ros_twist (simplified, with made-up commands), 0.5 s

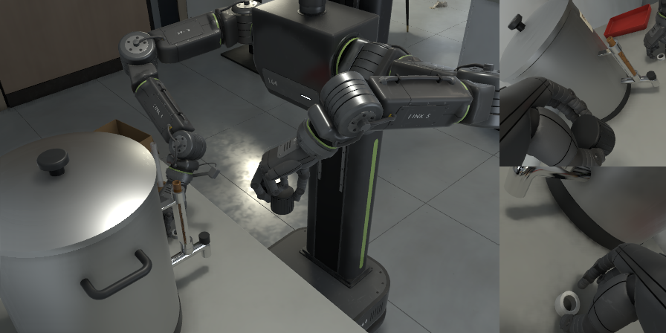R 504 -15 27, 0 0 -100, 96 28 0, 21, tips 13 16 105, 13 63 106, 5 37 55, -9 35 49, -19 34 44. L 503 352 342, 0 0 -100, -66 75 0, 31, tips 13 -17 104, 20 -60 105, 6 -61 104, -9 -36 47, -18 -35 43. Base. Camera 957 815 875, -52 -62 -59, -74 67 -4

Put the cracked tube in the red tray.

right_twist: {linear: {x: 0.020, y: 0.049, z: 0.204}, angular: {x: 0.00, y: 0.00, z: 0.31}}
right_gripper: {position: 0.018}
right_thumb: {thumb_x: 0.000, thumb_y: 0.009, thumb_z: 0.000}
right_index: {index_x: -0.002, index_y: -0.011, index_z: -0.002}
right_middle: {middle_x: 0.000, middle_y: 0.000, middle_z: 0.009}
right_ring: {ring_x: 0.000, ring_y: -0.002, ring_z: 0.013}
right_little: {little_x: 0.002, little_y: -0.004, little_z: 0.009}
left_twist: {linear: {x: 0.000, y: 0.000, z: 0.000}, angular: {x: 0.00, y: 0.00, z: 0.00}}
left_gripper: {position: 0.016}
left_thumb: {thumb_x: 0.000, thumb_y: 0.000, thumb_z: 0.000}
left_index: {index_x: 0.000, index_y: 0.000, index_z: 0.000}
left_middle: {middle_x: 0.000, middle_y: 0.000, middle_z: 0.000}
left_ring: {ring_x: 0.000, ring_y: 0.000, ring_z: 0.000}
left_little: {little_x: 0.000, little_y: 0.000, little_z: 0.000}
cmd_vel: {linear: {x: 0.000, y: 0.000}, angular: {z: 0.000}}
